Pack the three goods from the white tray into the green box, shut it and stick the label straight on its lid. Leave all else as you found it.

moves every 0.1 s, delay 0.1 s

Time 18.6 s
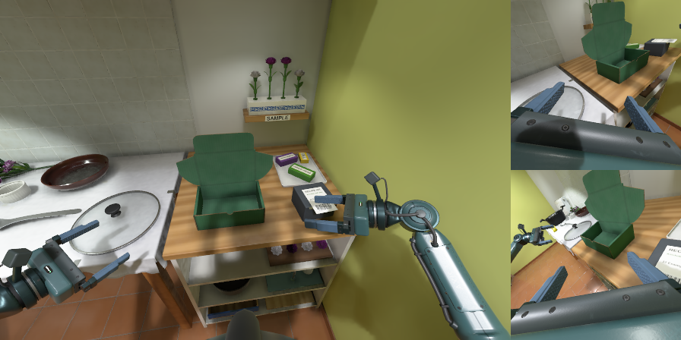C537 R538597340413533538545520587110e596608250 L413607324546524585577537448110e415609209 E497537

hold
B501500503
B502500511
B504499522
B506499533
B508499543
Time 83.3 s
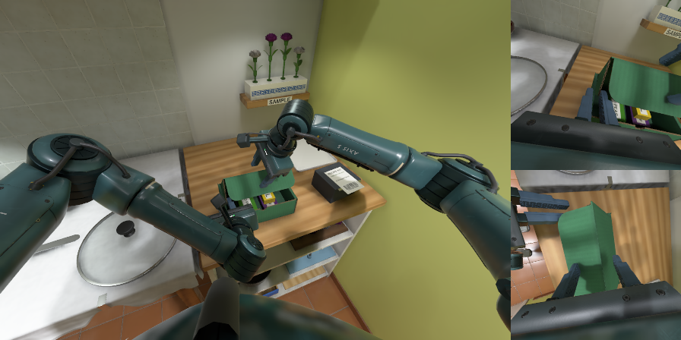C542 R504593353468591527466463586061e589562312 L477606339471540587595498532013e431545305 E492542

L470499508488509492500
L478501517487510491500
L485502522487510491500
L489502524487510491500e465481481
L490502525487510490500e470483481
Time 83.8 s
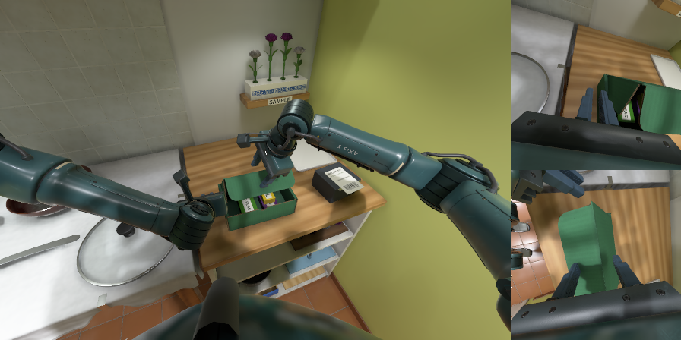C542 R504593353469591527466463586061e589562312 L466606347493562578598489518013e406533297 E492542

L491503525487510490500e478485484
L493504524487510491500e485488488
L496506524487510491500e490495492
L500507525487510490500e496499497
L503508525487510490500e502503502
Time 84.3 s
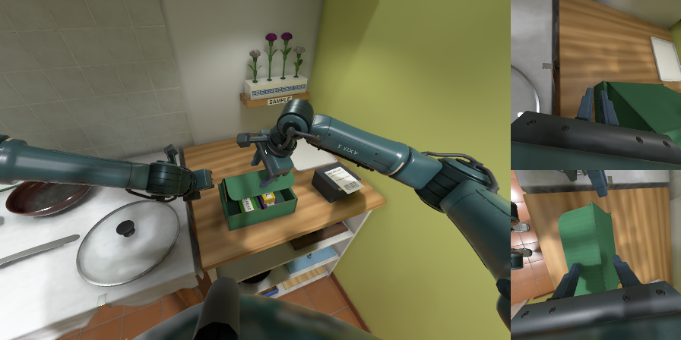C542 R504593353469591527466463586061e589562312 L463609360517577561597475505013e399528291 E492542

L506509525487510491500e508509507
L508510525488510491500e509521509
L509511527488510491500e510537510
L510512526487510491500
L516514525488510491500
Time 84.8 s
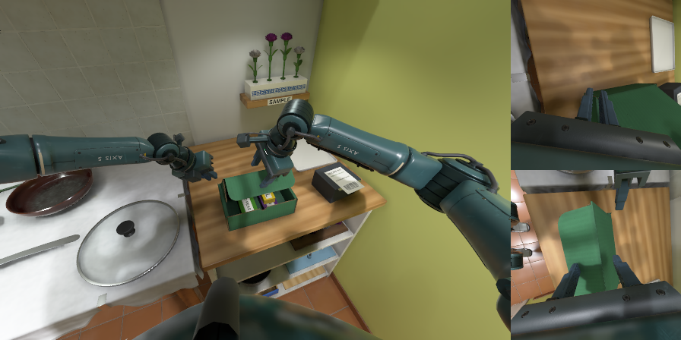C542 R504593353469591527466463586061e589562312 L466614373539584537591460497013e405542296 E492542

L523513525490509492500
L532515521492507494500
L540515516496504496500
L539514509499501499500
L531510503
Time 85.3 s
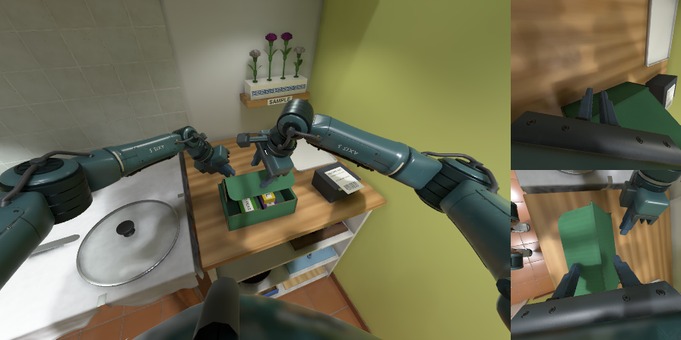C542 R504593353469591527466463586061e589562312 L484622382550584522586450493013e428555303 E492542

L520506497
L512504491
L506502492
L502501496
hold
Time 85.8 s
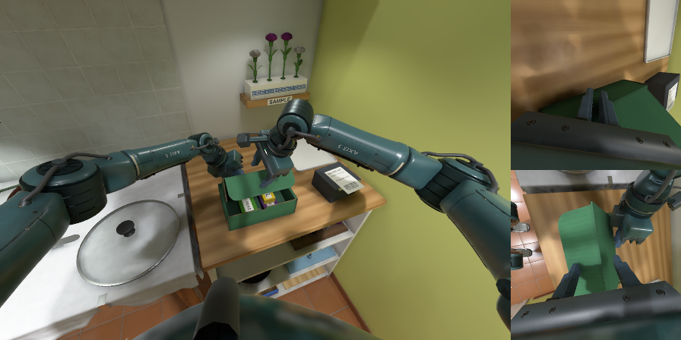C542 R504593353469591527466463586061e589562312 L490623380550584523587451493013e429555304 E492542

hold
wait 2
R501511499500503500500
R502520496500506500500
R501522499500505500500 L500500500
R499519504
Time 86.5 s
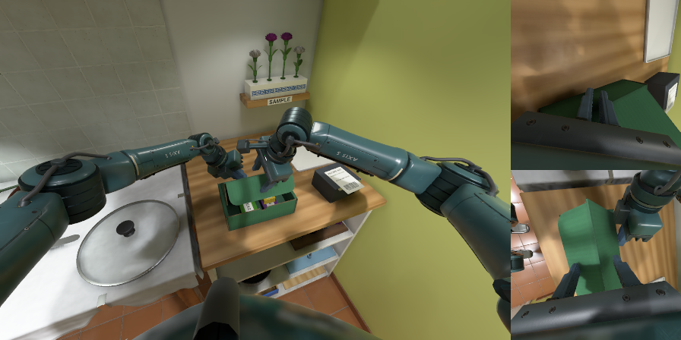C542 R504599352470591528471463588061e589564311 L490623380550584523587451493012e429555304 E492542

R498518507
R498518507
R498517506
R498516506
R499515504
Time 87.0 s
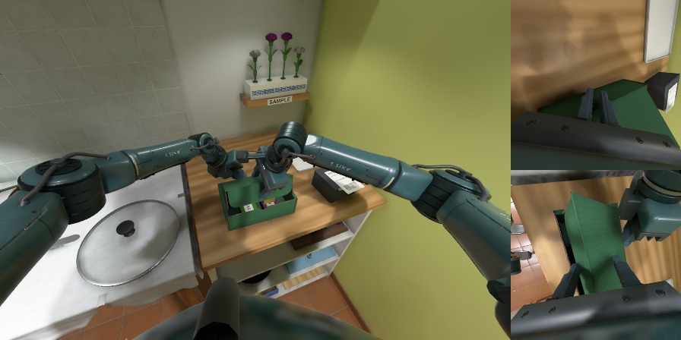C542 R504607354471591528471463588061e588568310 L490623380550584523587451493012e429555303 E492542

R500513503
R501511500
R502511498500501500497
R502511497
R503510495498500499513
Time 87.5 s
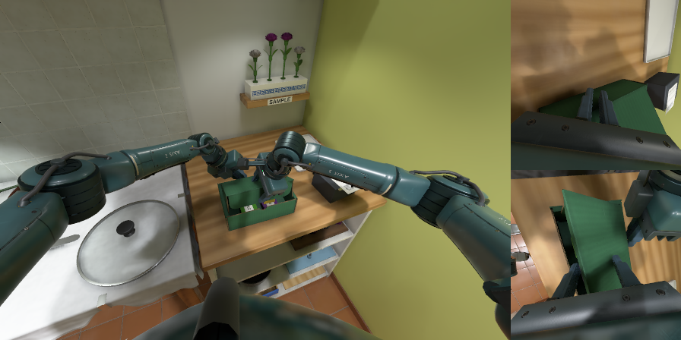C542 R504611354470591530472462588059e589570309 L490623380550584523587451493012e429555304 E492542

R503508493493500498500
R504505491488500497523
R503502492487500497500
R503502492487500497500
R502505493490500497500
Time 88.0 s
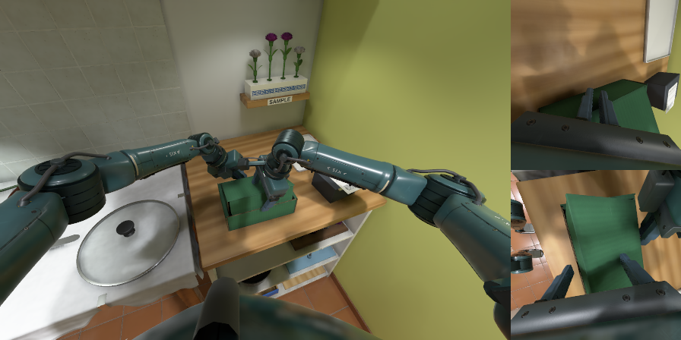C542 R505612350473595515470478593085e587569310 L490623379550584523587451493013e429555303 E492542

R502507495493500497500
R502509496
R501511496
R501513497498500500500
R501513497
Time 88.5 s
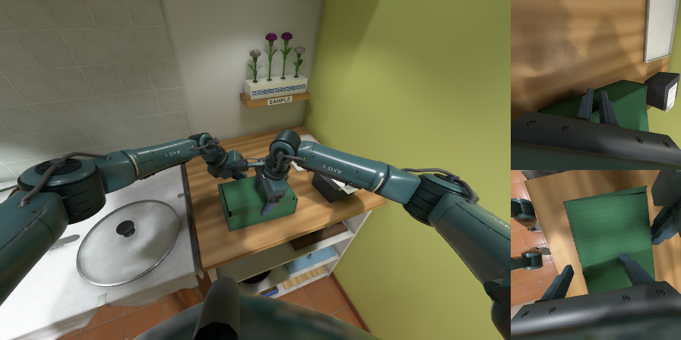C542 R505616349476597509469483594085e586570310 L490623379550584523587451493013e429555303 E492542

R501512498
R501511499
R501510499
R501508499
R501508499
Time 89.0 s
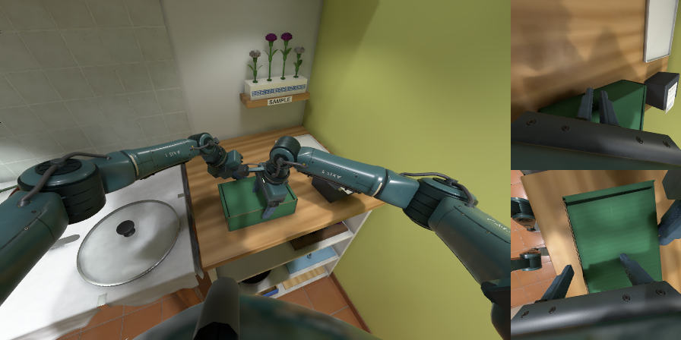C542 R505619349475596510470482594085e586571310 L490623380550584523587451493013e429555304 E492542

R501508499
hold
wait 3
L500501502
hold
hold
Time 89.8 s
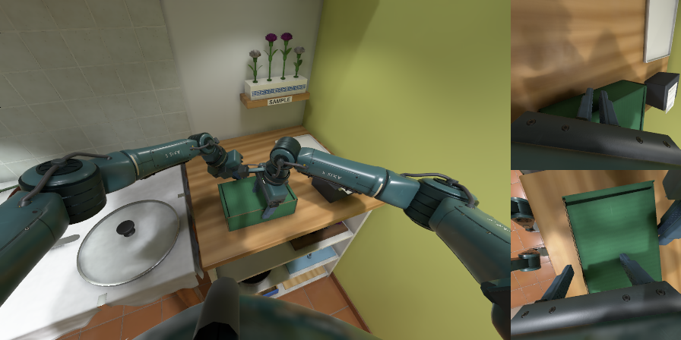C542 R505619349475596511470482593085e586571309 L490623380550584523587451493013e430555304 E492542

hold
R501499499 L500492501
R502490499 L499482501
R504481500497503502500 L498472500500499501500
R508478500496507505500 L498469496500498503507
R512485500495511507500 L496476491499495508500
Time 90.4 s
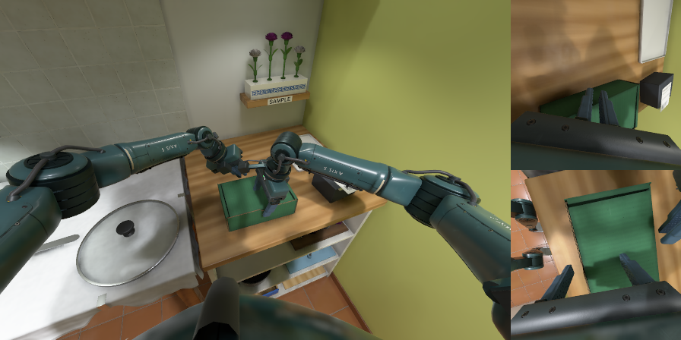C542 R507614348474596508472484595085e589569309 L490615380549584523587451494013e426548304 E492542

R515494500494513509500 L493487487498491512500
R516498500494514510500 L491492485498489514500
R517498500494515511500 L491493484499489515500
R516499500494515511500 L491493483499489515500
R516500501494515511460 L490493483499489515500
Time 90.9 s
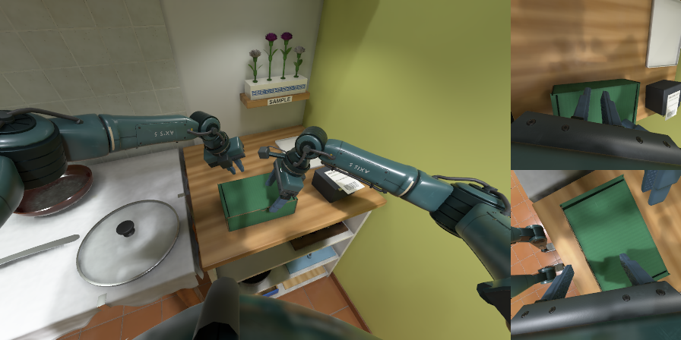C542 R515611348459591507499492600085e600571301 L486608373524593528596472509020e426532304 E492542

R516499501494514510460 L490493484498489515500e516471499
R516499501494514510460 L491493484498489514500e518475499
R516499500494515510468 L492492486499490513500
R516500500494515510500 L492494488500492511500
R516499501494514511500 L495496493500495506500
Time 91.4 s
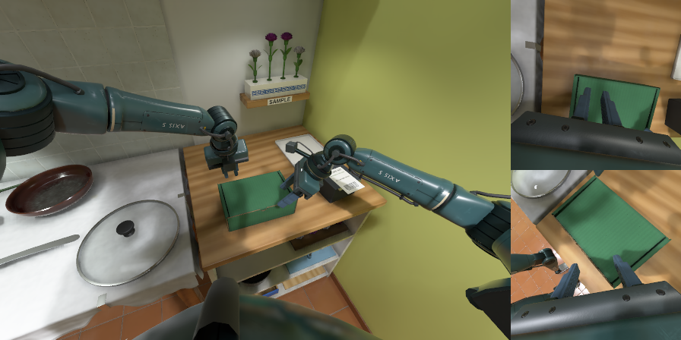C542 R523610348445583510525505597053e610571292 L481604365495596528596496528020e433520303 E492542

R516499501494514511500 L498499497499498502500
R515499501494515510500
R516500501494515510500
R516500501494514510500
R516500501494514511500
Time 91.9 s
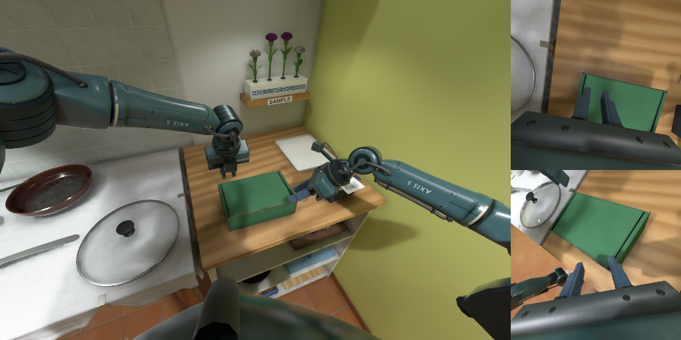C542 R531610349433572518547522585044e619570282 L480603363491596528595500531020e434519303 E492542

R516500501494514511500
R517500501494515510500
R517500501494515510500
R517499501494515511500
R517500501494514511500
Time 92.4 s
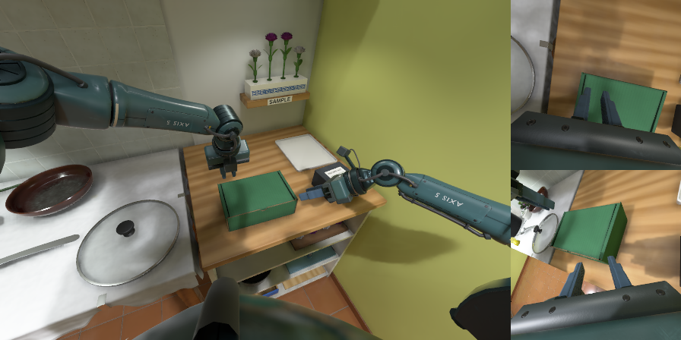C542 R540610349426561529561542567044e625566272 L480603363491596528595500531020e434519303 E492542

R517500501494514510500
R518501502494515510500
R518501502494515510500
R518501502494514510500
R518500501495514510500
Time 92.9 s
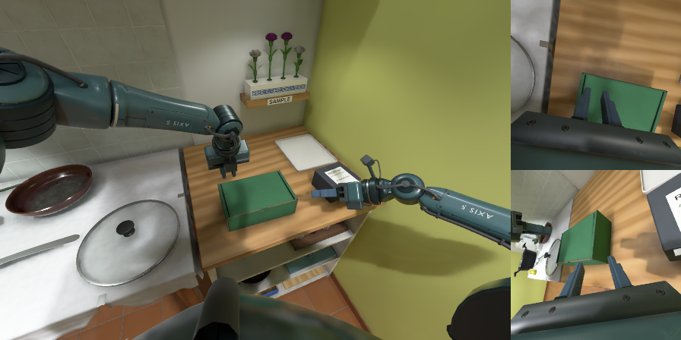C542 R549610350425551543566560545044e629562265 L480603363491596528595500531020e434519303 E492542

R519501502495515511500
R520501502494515511500
R520501502494514511500
R520501503494514510500
R520501503494515510500
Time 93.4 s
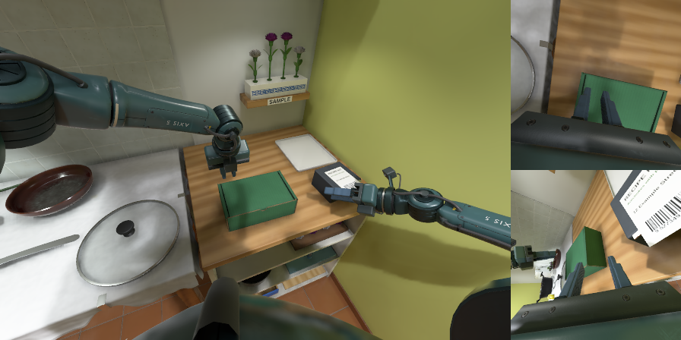C542 R559610351429541557561576521044e632559258 L480603363491596528595500531020e434519303 E492542

R520501503494515510500
R521502503494515511500
R522502503494514511500
R522502504494514510500
R522501504494515510500
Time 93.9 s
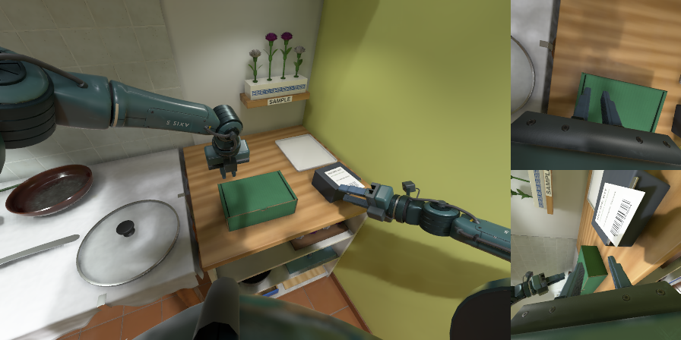C542 R570611352439536570548588496044e632561250 L480603363491596528595500531020e434519303 E492542

R523502504494515511500
R523502504494515511500
R524502506494515510500
R523502506495514510500
R521502505495513509500
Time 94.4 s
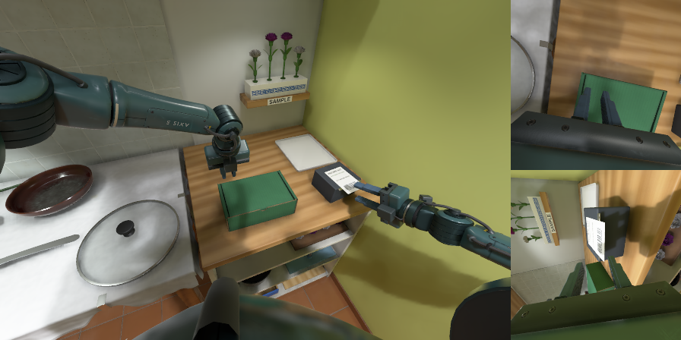C542 R582612355452534581527593476044e631564245 L480603363491596528595500531020e434519303 E492542

R517502504496510507500
R510500502497506504500
R503500501
R500500500
hold
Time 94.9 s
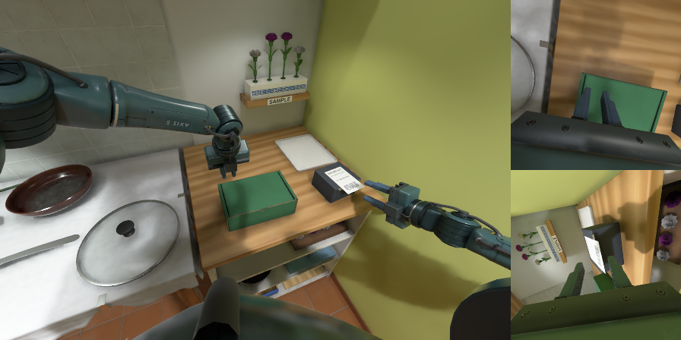C542 R588612356459535585515594469044e631564244 L480603363491596528595500531020e434519303 E492542

hold
hold
L501500499
hold
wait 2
R496502505
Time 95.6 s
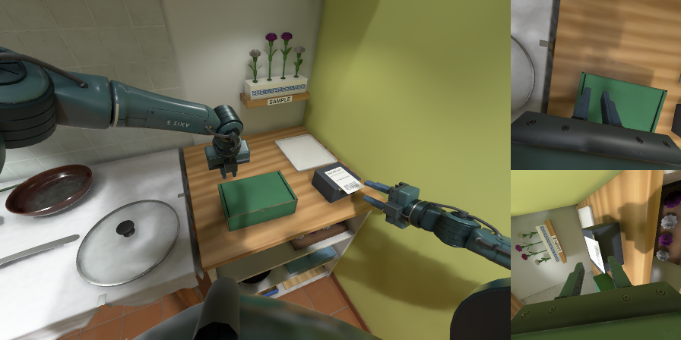C542 R588612356459535585515594469044e631564244 L481603363491596528595500531020e434519303 E492542

R492504509500499500500
R490504513
R491505514
R493505513
R494504511
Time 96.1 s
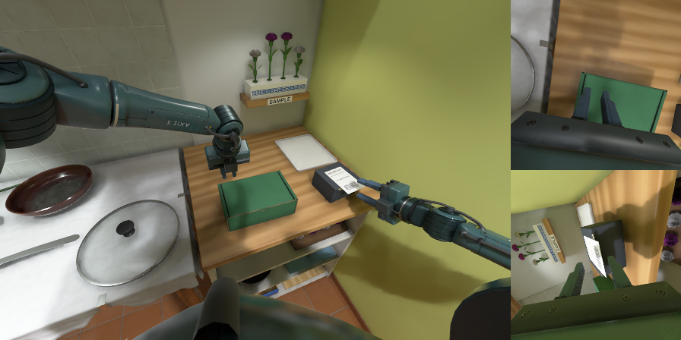C542 R584614362459534584515594469044e630567251 L481603363491596528595500531020e434519303 E492542

R497503507
hold
hold
R500499499500500500460
R500499500500500500460
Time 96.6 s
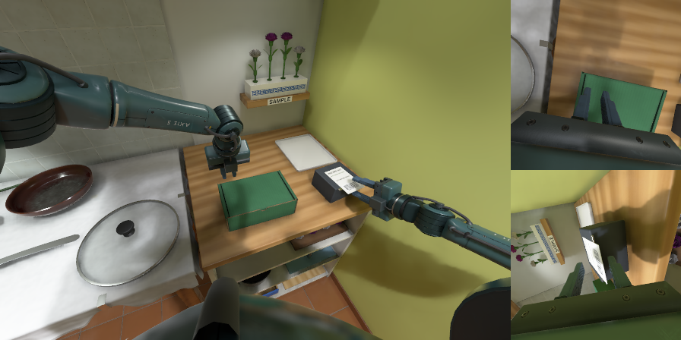C542 R583615364459534584515594469044e630568252 L481603363491596528595500531020e434519303 E492542

R500500500500500500460
R500500500
hold
hold
hold
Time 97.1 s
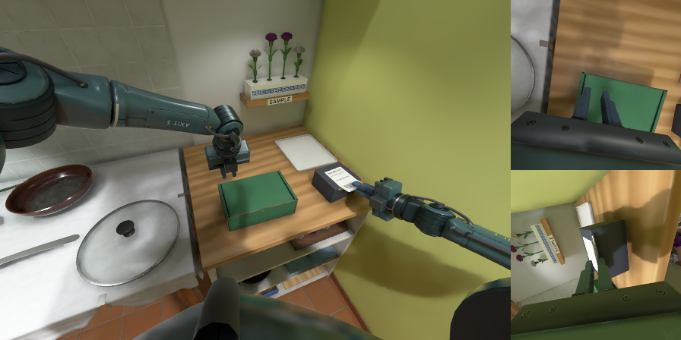C542 R583615364459534584515594469001e630568252 L481603363491596528595500531020e434519303 E492542

hold
hold
R500499500
hold
hold
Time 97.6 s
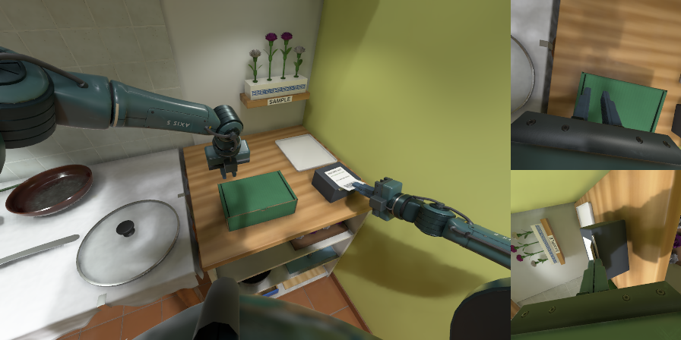C542 R583615364459534584515594469000e630567252 L481603363491596528595500531020e434519303 E492542

hold
R500490500
R500480499
R500471498
R496468498
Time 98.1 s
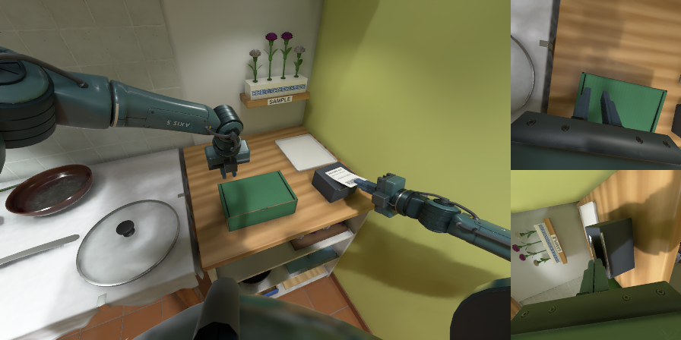C542 R583608364459535584515594469000e632561252 L481603363491596528595500531020e434519303 E492542

R481474498
R465484497500501500500
R454492496500503500500
R450497495501503500500
R447500495500503500500
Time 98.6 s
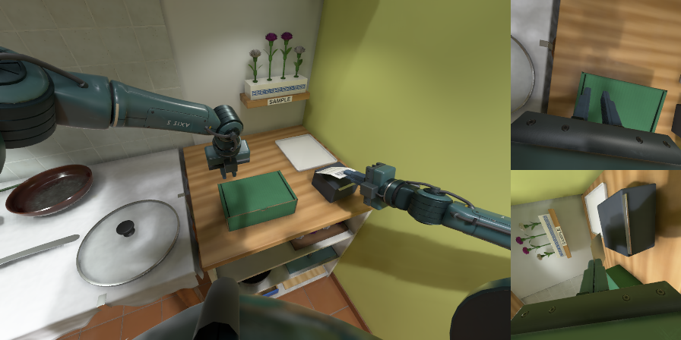C542 R566600362462534586514594469000e631560258 L481603363491596528595500531020e434519303 E492542

R445502495
R444501495500502500500
R444501494500503500500
R445500494500503500500
R446500495500502500500
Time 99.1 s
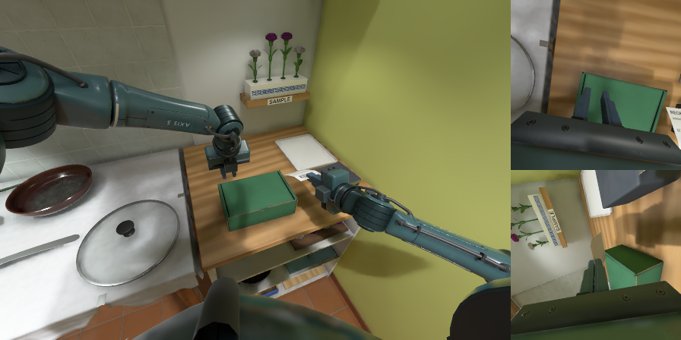C542 R537600359466534588512594468000e617583268 L481603363491596528595500531020e434519303 E492542

R445500495500502500500
R445501495500503500500
R447501495500503500500
R451502494500503500500
R467510491
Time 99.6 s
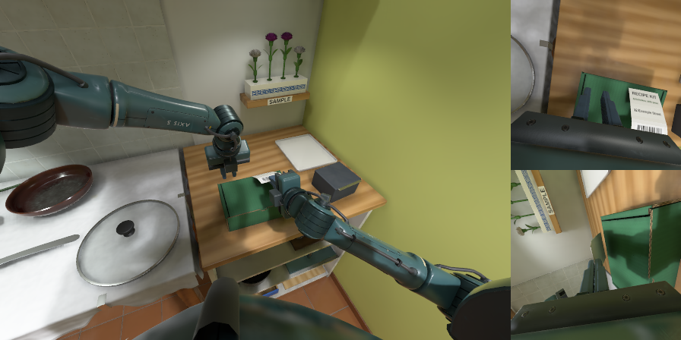C542 R509600357470534589511594468000e591601277 L481603363491596528595500531020e434519303 E492542

R484519487
R497522486
R502519488
R503512493
hold
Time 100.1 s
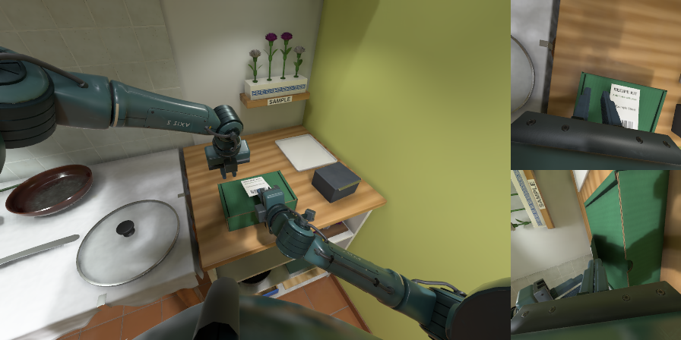C542 R506609351471534589511594468000e589605271 L481603363491596528595500531020e434519303 E492542

hold
hold
R499501499 L507503504
R499502498 L515507508
R499505498 L526513514
R500507499 L531516518
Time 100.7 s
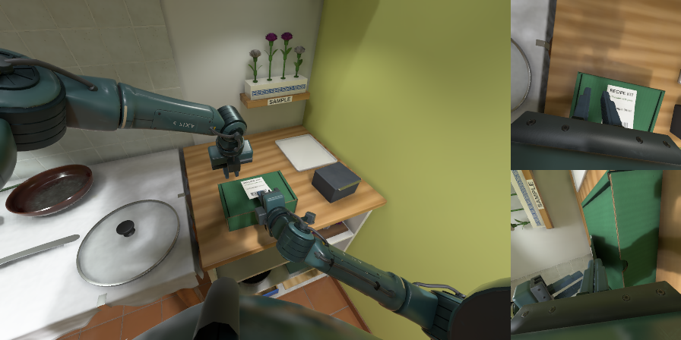C542 R505610350471534589511594468000e589606270 L485605365491596527595500531020e440523305 E492542

R500509499 L530517516
R500509500 L523516512
R500507500 L515517508
R500504500500500500516 L509518505e511523501
R500500500 L505517503
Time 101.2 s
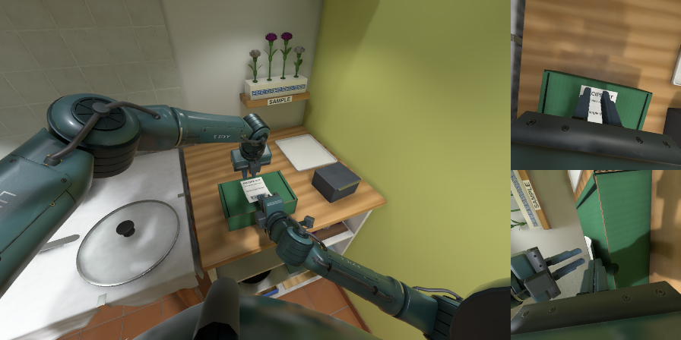C542 R505614350471534589511594468000e589606269 L497614372491596527595500531020e453536306 E492542

R500497500 L503515502
L501508502
R500500499 L501508501
hold
hold
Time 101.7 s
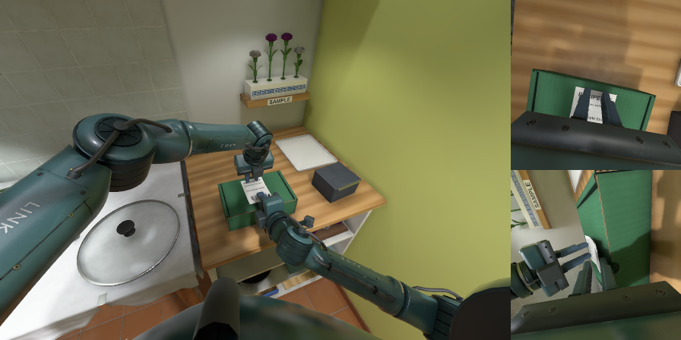C541 R505613350471534589511594468016e589606269 L498617373491596528595500531020e455539306 E492542

hold
hold
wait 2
R500501502
R500501503
hold
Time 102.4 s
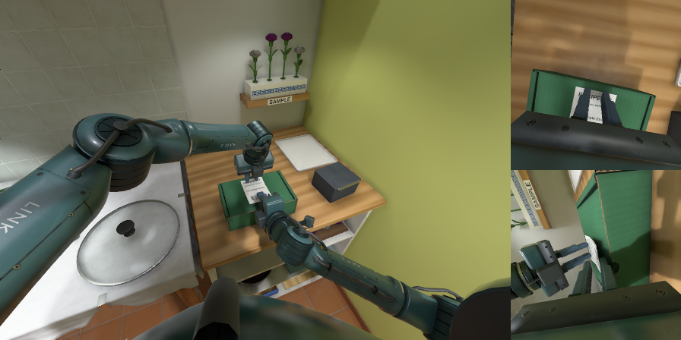C542 R505613351471534589511594468016e589606270 L498617373491596528595500531020e455539306 E492542

hold
hold
R503498492 L501507500
R507494485500500500514 L501506500
R517493482 L501500500
R528493485 L502493497
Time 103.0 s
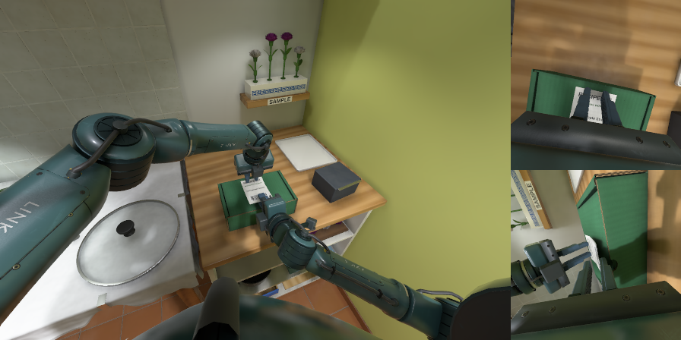C542 R507611347471534589511594468024e593605266 L498617373491596528595500531020e455539306 E492542

R541494491 L505489487
R549495497 L507490477
R552496501 L506500477
R548497502 L505509483
R537498501 L503514491
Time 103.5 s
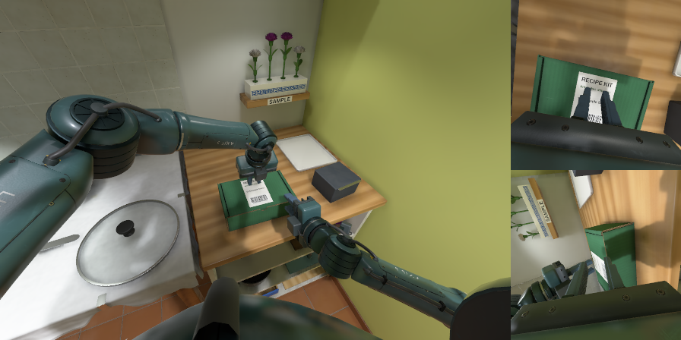C542 R530608343471534589511594468030e615590259 L500615365491596528595500531020e451533306 E492542

R525498501 L501514496
R513499500 L500509500
L500506500
L500501499
L500494496
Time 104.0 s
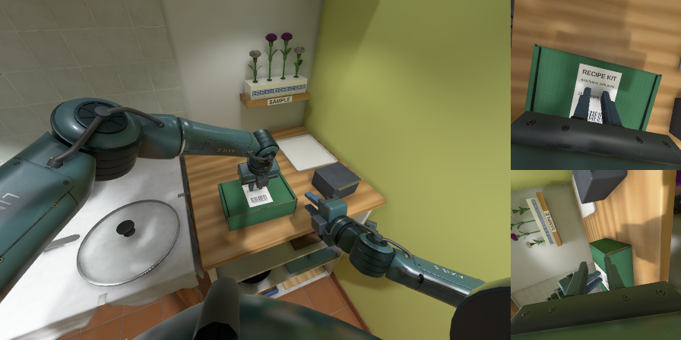C542 R539608343470534589511594468030e621584257 L501617363491596528595500531020e452534306 E492542

L503490487
L506489479
L507499479
L505509485
L503515492
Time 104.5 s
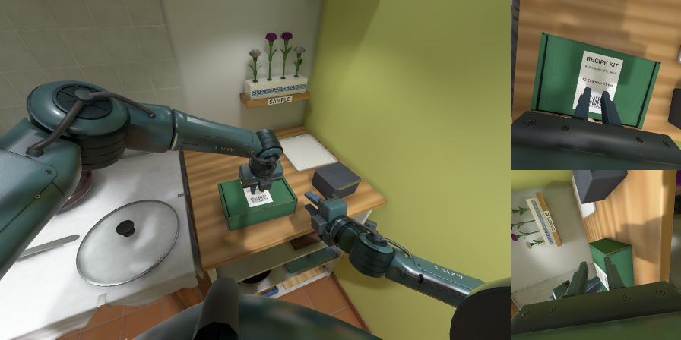C542 R539608343471534589511594468030e620584257 L503615356491596528595499531020e450529306 E492542

L501514497
L501508500
R500501501 L500506500
L500500499
R500500501500500500540 L499491499499500500540
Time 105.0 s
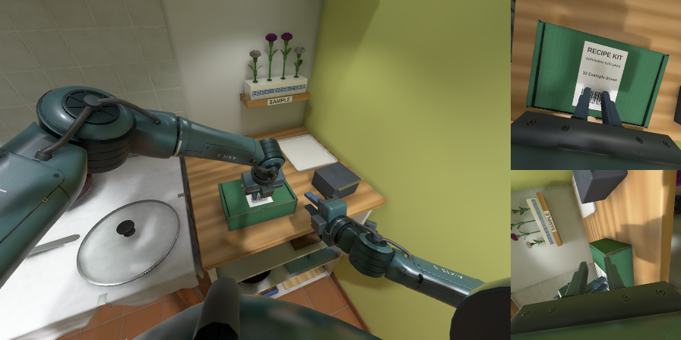C542 R539608343471534589511594468030e620584257 L504618354491596528595500531020e451530306 E492542

L494477498500500500540
L487466496500500500540
R500500500 L477464493500500500537
L469467492
L467470491
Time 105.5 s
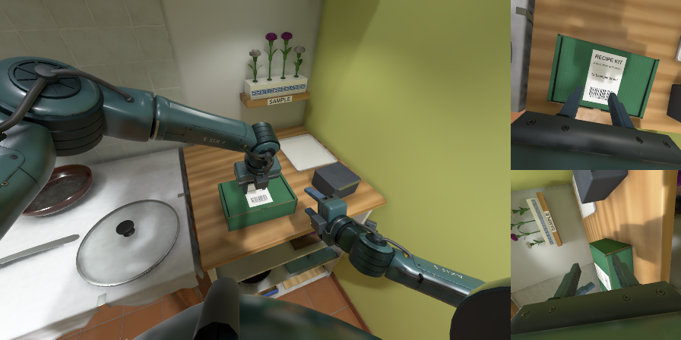C542 R539608343471534589511594468067e620584256 L497604352491596528595500531055e440518304 E492542

L470473492
L478480494
L485487496
L493494498
hold
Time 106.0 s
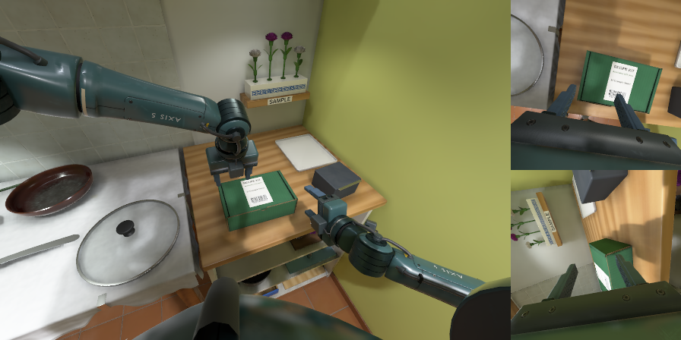C542 R539608343471534589511594468070e620584256 L485593348491596528595500531070e429511300 E492542

hold
hold
hold
R500500499
hold
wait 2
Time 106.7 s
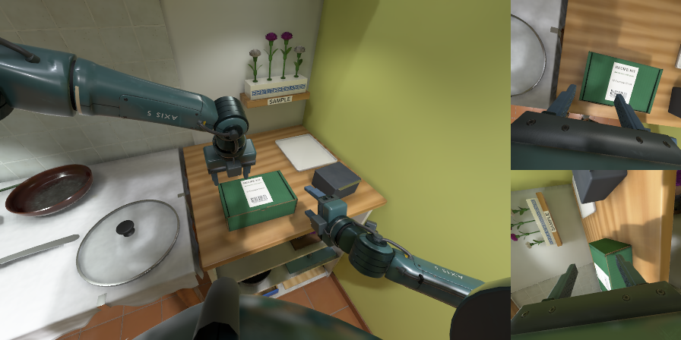C542 R539608343471534589511594468070e620584256 L485593349491596528595500531070e429511300 E492542

hold
hold
hold
hold
hold
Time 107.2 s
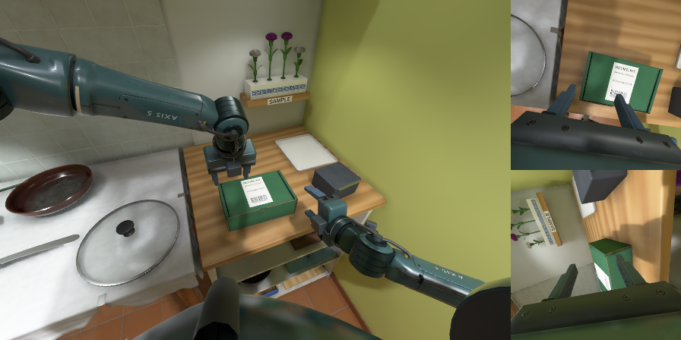C542 R539608343471534589511594468070e620584256 L485593349491596528595500531070e429512300 E492542

hold
hold
hold
hold
hold
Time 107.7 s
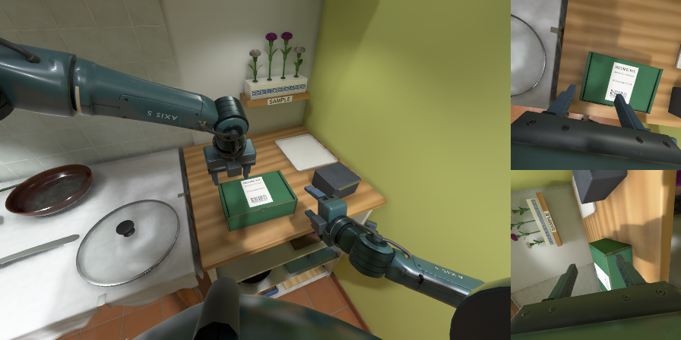C542 R539608343471534589511594468070e620584256 L485593349491596528595500531070e429512300 E492542

done
